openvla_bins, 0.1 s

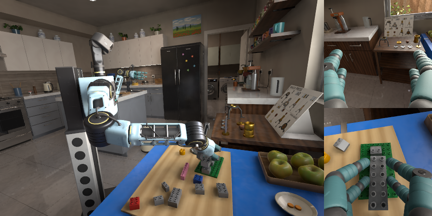R 203 196 651, 45 50 74, 83 8 -55, 25, tips 19 -21 131, 19 21 131, -19 22 131, -19 -22 131. L -167 -297 1391, 98 16 -10, -15 36 -92, 112, tips 19 66 131, 19 -66 131, -19 -66 131, -19 66 131. Base. Camera 439, -6 -97 -23

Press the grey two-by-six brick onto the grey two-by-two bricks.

128 129 129 128 127 128 58 128 128 128 128 128 128 128 128 128 128 128 128 128 128 128 128 128 128 255 128 128 128 128 128 128 128 128 128 128 128 128 128 128 128
